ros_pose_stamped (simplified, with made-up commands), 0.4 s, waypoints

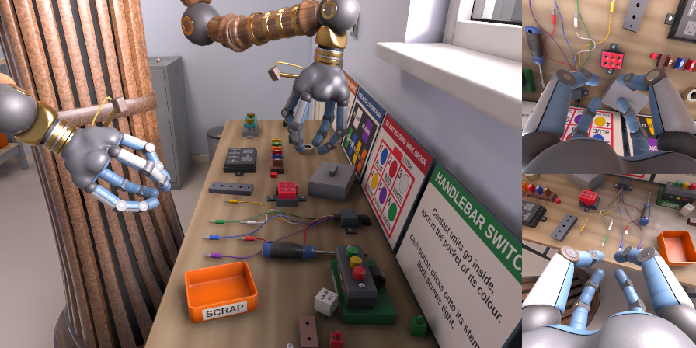R 402 -73 935, 36 68 -64, 42 -73 -54, 35, tips 0 -28 179, 27 0 179, 0 27 179, -27 0 179. L 508 268 974, -10 -14 -99, -98 -15 12, 52, tips 0 36 179, 36 0 178, 0 -36 179, -36 0 179. Base. Camera 1031 -359 1275, -67 61 -43, 68 74 -1
right_pose: {position: {x: 0.4016, y: -0.0728, z: 0.9347}, orientation: {x: -0.896, y: -0.138, z: -0.251, w: 0.340}}
right_gripper: {position: 0.0355}
right_thumb: {thumb_x: 0.0000, thumb_y: -0.0278, thumb_z: 0.1790}
right_index: {index_x: 0.0273, index_y: 0.0000, index_z: 0.1785}
right_middle: {middle_x: 0.0000, middle_y: 0.0273, middle_z: 0.1785}
right_ring: {ring_x: -0.0273, ring_y: 0.0000, ring_z: 0.1785}
left_pose: {position: {x: 0.5084, y: 0.2683, z: 0.9736}, orientation: {x: 0.760, y: -0.645, z: 0.007, w: 0.086}}
left_gripper: {position: 0.0517}
left_thumb: {thumb_x: 0.0000, thumb_y: 0.0357, thumb_z: 0.1788}
left_index: {index_x: 0.0356, index_y: 0.0000, index_z: 0.1784}
left_middle: {middle_x: 0.0000, middle_y: -0.0356, middle_z: 0.1786}
left_ring: {ring_x: -0.0362, ring_y: -0.0003, ring_z: 0.1789}
base: {forward: 0.0000, left: 0.0000, turn_left: 0.000}

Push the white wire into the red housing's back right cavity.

right_pose: {position: {x: 0.4024, y: -0.0719, z: 0.9343}, orientation: {x: -0.896, y: -0.138, z: -0.251, w: 0.340}}
right_gripper: {position: 0.0356}
right_thumb: {thumb_x: 0.0000, thumb_y: -0.0277, thumb_z: 0.1784}
right_index: {index_x: 0.0276, index_y: 0.0000, index_z: 0.1787}
right_middle: {middle_x: 0.0000, middle_y: 0.0276, middle_z: 0.1787}
right_ring: {ring_x: -0.0276, ring_y: 0.0000, ring_z: 0.1787}
left_pose: {position: {x: 0.5092, y: 0.2692, z: 0.9729}, orientation: {x: 0.759, y: -0.645, z: 0.007, w: 0.086}}
left_gripper: {position: 0.0520}
left_thumb: {thumb_x: 0.0000, thumb_y: 0.0352, thumb_z: 0.1781}
left_index: {index_x: 0.0359, index_y: 0.0000, index_z: 0.1786}
left_middle: {middle_x: 0.0000, middle_y: -0.0359, middle_z: 0.1787}
left_ring: {ring_x: -0.0360, ring_y: 0.0000, ring_z: 0.1792}
base: {forward: 0.0079, left: 0.0418, turn_left: -0.138}
